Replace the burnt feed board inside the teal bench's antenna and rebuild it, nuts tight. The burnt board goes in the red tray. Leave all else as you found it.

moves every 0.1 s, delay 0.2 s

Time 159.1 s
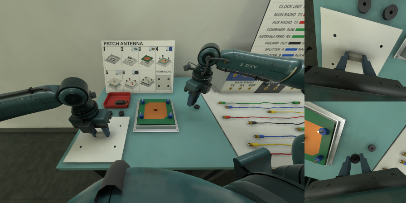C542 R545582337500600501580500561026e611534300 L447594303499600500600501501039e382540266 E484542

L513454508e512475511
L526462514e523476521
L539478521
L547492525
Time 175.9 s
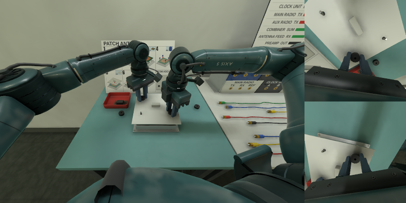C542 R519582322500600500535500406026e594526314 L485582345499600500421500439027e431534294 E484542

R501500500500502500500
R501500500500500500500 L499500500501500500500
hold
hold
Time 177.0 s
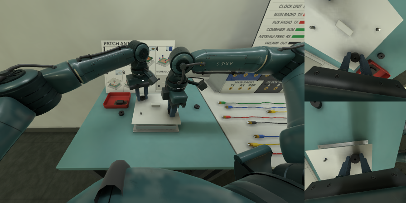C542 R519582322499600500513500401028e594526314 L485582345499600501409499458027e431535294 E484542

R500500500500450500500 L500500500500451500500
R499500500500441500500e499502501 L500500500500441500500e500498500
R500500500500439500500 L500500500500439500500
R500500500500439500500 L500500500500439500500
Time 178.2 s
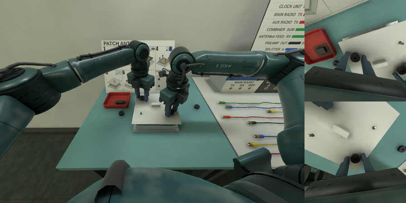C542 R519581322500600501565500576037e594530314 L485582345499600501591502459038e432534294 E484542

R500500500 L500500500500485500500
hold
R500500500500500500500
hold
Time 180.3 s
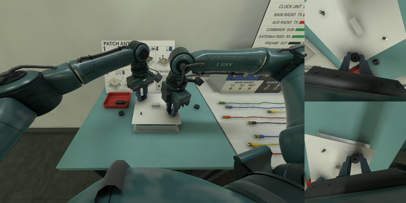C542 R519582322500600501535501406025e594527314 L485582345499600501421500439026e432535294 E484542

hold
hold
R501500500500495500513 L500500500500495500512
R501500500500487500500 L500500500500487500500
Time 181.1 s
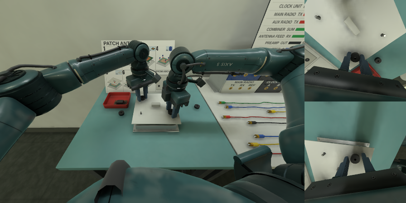C542 R519581322500600501544501410038e594527314 L485581345499600501427500432026e431535294 E484542

R500500500500439500500 L500500500500439500500
R500499500500439500500e498503501 L500500500500439500500
R500500500500439500500 L500500500499439500500
R500500500500439500500 L500500500500439500500e499498499
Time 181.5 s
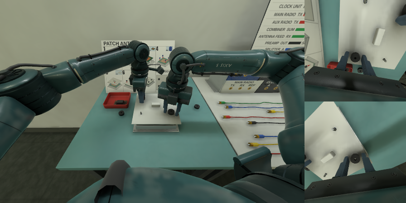C542 R519581322500600501597501476038e594529314 L485582345499600501505501400038e431534294 E484542

R500500500500439500500 L500500500500439500500
R500500500500439500500e500501500 L500500500500439500500
R500501500500439500500 L500500500500439500500e499499499
R500500500500443500500 L500500500500443500500
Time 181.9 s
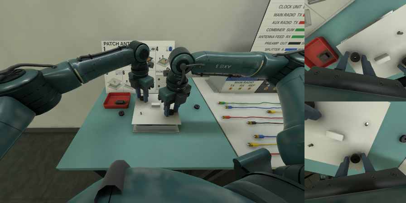C542 R519582322500600501580500560038e594531314 L485582345499600501580502440038e432534294 E484542

R500500500500463500500 L500500500500463500500
R500500500 L500501500
hold
hold
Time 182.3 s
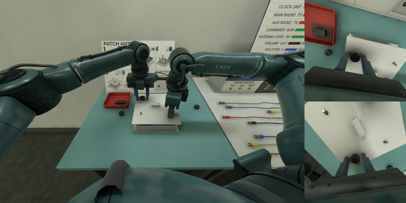C542 R519582322500600500527500596038e594531315 L485582345499600500600501502038e432534294 E484542

R500500500500505499482 L500500500500505500482
R500500500500513499500 L500500500500513500500
R500500500500532500500 L500500500500531500500
R500500500500550500500 L500500500500549499500e499498500
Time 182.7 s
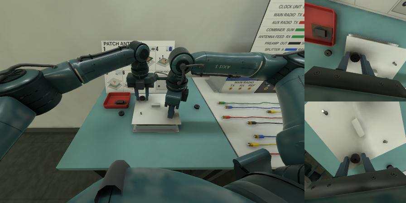C542 R519582322500600500532499595034e593531315 L485582345499600500600501497029e432534294 E484542

R500500499500559500500 L500500500500559499500
R500500499500560500500e500496499 L500500500500561500500
R500500499500561500500 L500500500500561500500
R500500499500561500500 L500500500500561500500
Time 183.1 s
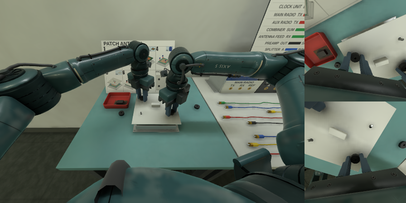C542 R519582322500600500586500552027e593531315 L485582345499600501575501433027e431534294 E484542

R500500499500561500500e500494499 L500500500500562500500e501499500
R500500499500561500500 L500500500500562500500
R500500499500561500500 L500500500500561500500
R500500499500561499500 L500500500500561500500
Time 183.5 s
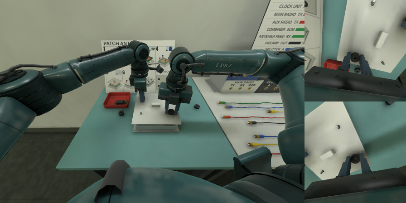C542 R519582322500600500594500467027e594529314 L485582345499600500495500400027e432535294 E484542

R500500499500561499500e499494499 L500500500500561500500e499499500
R500500499500557500500 L500500500500557500500
R500500499500537500500 L500500500500537500500
R500500500500515500500
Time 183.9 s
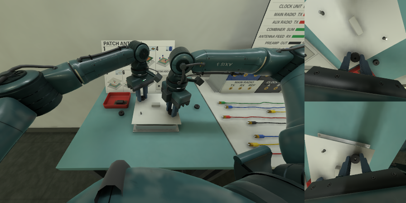C542 R519581322500600501535501406027e594527314 L485582345499600501420499439027e432535294 E484542

hold
hold
R500500500500495500511 L500500500500495500511
R500500500500487500500 L500500500500487500500
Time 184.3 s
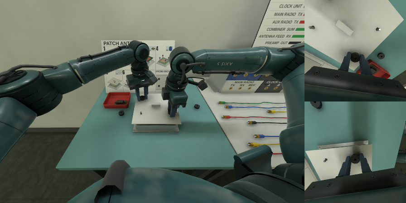C542 R519581322500600500513501401027e594526314 L485582345499600501409499458027e432535294 E484542

R500500500500468500500 L500500500500469500500
R500500500500450500500e500501501 L500500500500451500500e500497499
R500500500500441500500 L500500500500441500500
R500500500500439500500 L500499500500439500500
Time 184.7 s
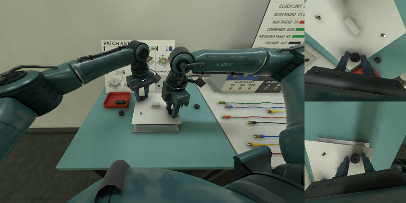C542 R519581322500600500544501410038e594527314 L485582345499600500426500432038e432535294 E484542

R500500500500439500500 L500500500500439500500e499499499
R500500500500439500500e500501500 L500500500500439500500
R500500500500439500500 L500500500500438500500
R500500500500439500500 L500500500500438500500
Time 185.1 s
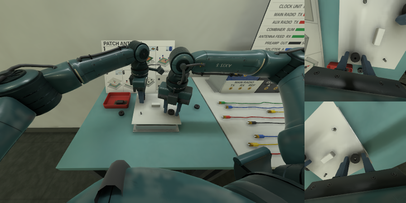C542 R519581322500600501597500476038e594529314 L485582345499600501505501400038e432534294 E484542

R500501500499439500500 L500501500500439500500
R500500500500439500500e499503501 L500500500500439500500e501498500
R500500500500439500500 L500500500500439500500
R500499500500443500500 L500499500500443500500
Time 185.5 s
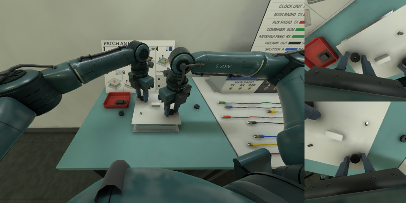C542 R519582322500600500580500559038e594531314 L485582345499600501580501440038e432535294 E484542

R500500500500463500500 L500500500500464500500
L500500500500486499500
hold
R500500500500500500500 L500500500500500500500
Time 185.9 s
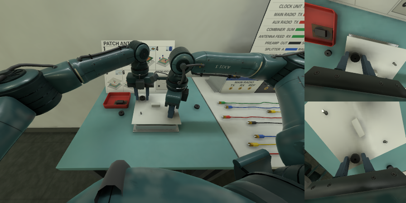C542 R519582322500600501527500596038e594532315 L485582345499600501600501501038e432534294 E484542

hold
hold
R500500500500505500483 L500500500500505500483e499496499
R500500500500513500500 L500500500500513500500
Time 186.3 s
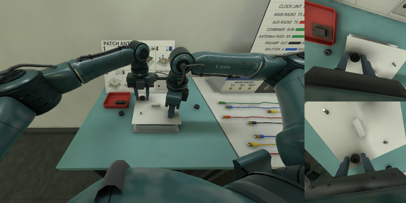C542 R519582322500600501527499596038e594532315 L485582345499600501600501502038e432534294 E484542

R500500500500532500500e501495499 L499500500500532500500
R500500500500550500500 L500500500500549500500
R500500500500559500500 L500500500500559500500
R500500500500561500500e500496500 L500500500500561500500e500500499
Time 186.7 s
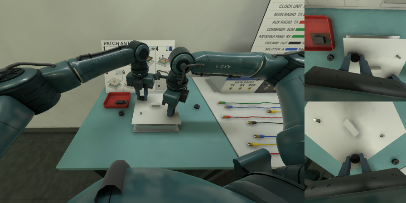C542 R519582322500600501556500583027e594531314 L485582345499600501596501470025e431534294 E484542

R500500500500561500494 L500500500500561500500
R500500500500561500500 L500500500500561500500
R500500500500561500500e500495499 L500500500500561500500
R500500500500561500500 L500500500500561500500
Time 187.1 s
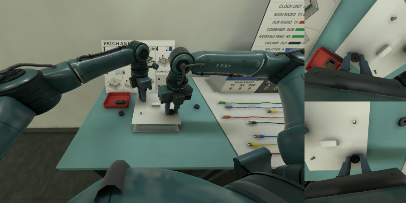C542 R519582322500600501599500510027e594530314 L485582345499600501539501408025e432534294 E484542

R500500500500561500500 L500500500500561500500e500499500
R500500500500561500500 L500500500500562500500
R500500500500561500500 L500500500500562500500
R500500500500557500500e500495499 L500500500500557500500e500499499
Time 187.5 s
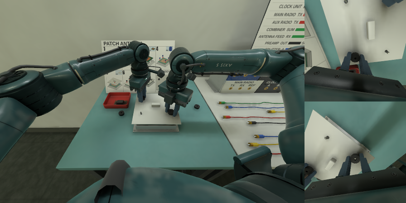C542 R519582322500600501571501430027e594528314 L485582345499600501454500411025e432535294 E484542

R501500500500537500500 L500500500500536500500
R501500500500515500500 L500500500500514500500
hold
hold
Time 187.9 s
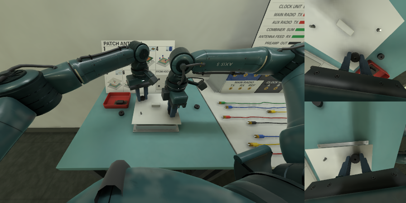C542 R519582322499600501514501401027e594526314 L485582345499600501409499458025e432535294 E484542

R500500500500495500511 L500500500500495500513
R500500500500487500500 L500500500500487500500
R500500500500468500500 L500500500500469500500
R500500500500450500500 L500500500500451500500
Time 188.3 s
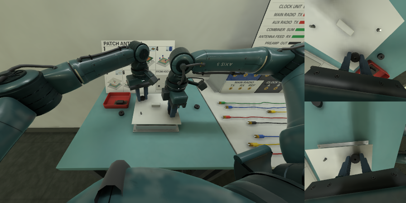C542 R519582322500600501518501402032e594526314 L485582345499600501411499454025e432535294 E484542

R500500500500441500500e500503501 L500500500500441500500e500498499
R501500500500439500500 L500500500500439500500
R500500500500439500500 L500499500500439500500
R500500500500439500500e499503501 L500500500500439500500
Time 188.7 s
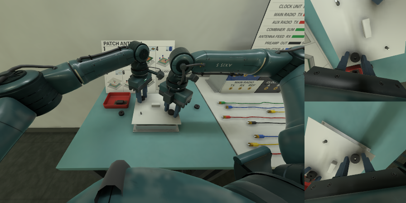C542 R519582322500600501577501436038e594528314 L485582345499600501462500408038e431535294 E484542

R500500500500439500500 L500500500500438500500
R500500500500439500500 L500500500500439500500e499497499
R500500500500439500500 L500500500500439500500
R500500500500438500500e498503501 L500500500500439500500
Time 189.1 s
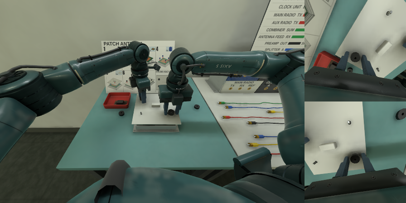C542 R519582322500600501598500519038e594530314 L485582345499600501547501412038e431535294 E484542

R500500500500438500500 L500500500500439500500
R500500500500443500500 L500500500500443500500e499498499
R500500500500464500500 L500500500500463499500
R500500500500486500500
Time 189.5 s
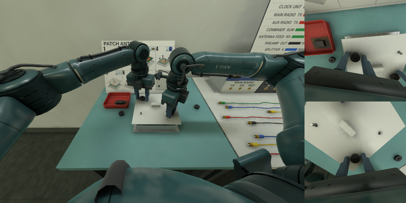C542 R519582322500600501547500588038e594532314 L485582345499600501598502480038e432534294 E484542

L500500500500498500500
hold
R500500500500501500483 L500500500500501500482
R500500500500505500500 L500500500500505500500
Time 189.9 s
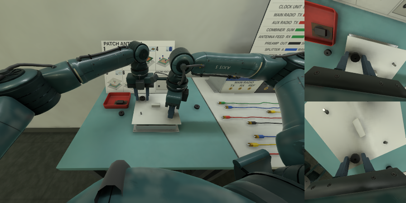C542 R519582322500600501527500596038e594532315 L485582345499600501600501502038e431534294 E484542

R500500500500513500500 L500500500500512500500
R500500500500531500500e500495499 L500500500500531500500
R500500500500549499500 L500500500500550500500
R500500500500559499500 L500500500500559500500e500500500
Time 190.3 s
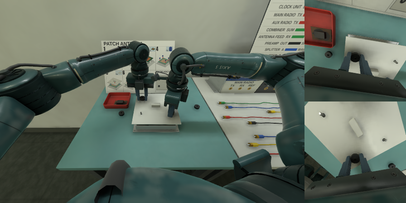C542 R519582322500600501540500592025e594532315 L485582345499600501599501489025e431534294 E484542

R500500500500561500500 L500500500500561500500
R500500500500561500500 L500500500500561500500
R500500500500561500500 L500500500500561500500e502500501
R500500500501562500500e499495499 L500500500500561500500
